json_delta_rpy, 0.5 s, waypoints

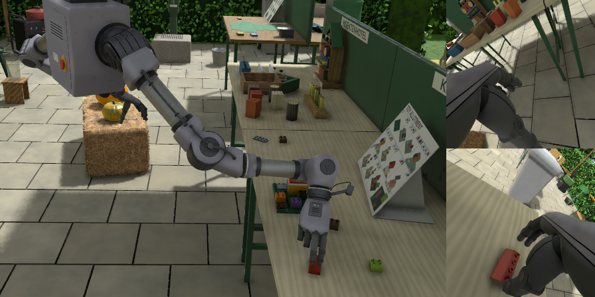R 351 -716 53, 0 0 -100, -72 -70 0, 69, tips 15 5 124, 24 89 125, 5 89 125, -11 40 66, -27 38 59. L 344 484 26, 0 0 -100, -100 0 0, 96, tips 15 12 123, 26 -105 124, 5 -106 125, -16 -106 122, -40 -102 103. Base. Camera -470 -1468 819, 51 76 -40, 84 -54 4

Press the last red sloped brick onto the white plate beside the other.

{"right": {"position": {"x": 0.3, "y": 0.0, "z": -8.5}, "rotation": {"roll": -0.2, "pitch": 0.0, "yaw": 0.1}, "thumb": {"thumb_x": -0.1, "thumb_y": -0.3, "thumb_z": 0.0}, "index": {"index_x": 0.1, "index_y": 0.4, "index_z": 0.0}, "middle": {"middle_x": 0.0, "middle_y": 0.4, "middle_z": 0.0}, "ring": {"ring_x": -0.1, "ring_y": 0.2, "ring_z": -0.8}, "little": {"little_x": -0.3, "little_y": 0.1, "little_z": 0.2}}, "left": {"position": {"x": -0.4, "y": -0.2, "z": 0.5}}, "base": {"forward": 0.2, "left": 0.4, "turn_left": 0.0}}
